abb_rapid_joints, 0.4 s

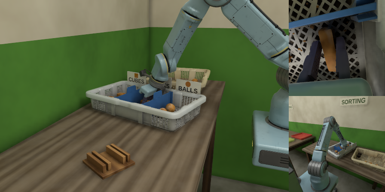R joints -18 41 -20 113 51 7 147, 610 3 21, 41 -11 -90, -26 -96 0, 26. Torso joints 462. Base. Camera 245 989 374, 35 -89 -30, -93 -36 0
MoveAbsJ [-18.0,41.0,-20.4,113.1,51.0,6.9,147.1], vmax, fine, tool0;
g_MoveTo 25.7;
Set_torso [462.2];
Set_base [0.0,0.0,0.0];

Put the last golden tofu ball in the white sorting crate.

MoveAbsJ [-17.2,40.7,-19.8,113.2,51.0,6.7,146.8], vmax, fine, tool0;
Set_base [0.2,0.0,0.0];
